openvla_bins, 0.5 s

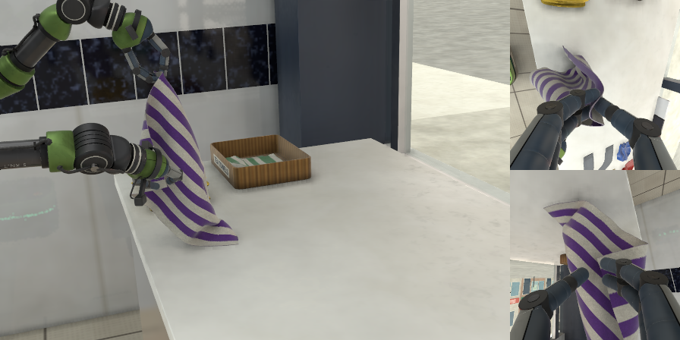R -202 22 1414, 15 28 95, -99 1 15, 14, tips 0 -16 145, 12 15 147, -12 15 146. L -218 -213 1468, 46 80 39, 86 -51 2, 0, tips 0 7 145, 12 -2 146, -12 -5 147. Base. Camera 644, -5 -95 -30

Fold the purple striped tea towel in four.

128 128 128 128 128 128 29 128 128 128 128 128 128 128 128 128 128 128 128 128 128 128 0 128 128 128 128 128 128 128 128 128 128 128 128
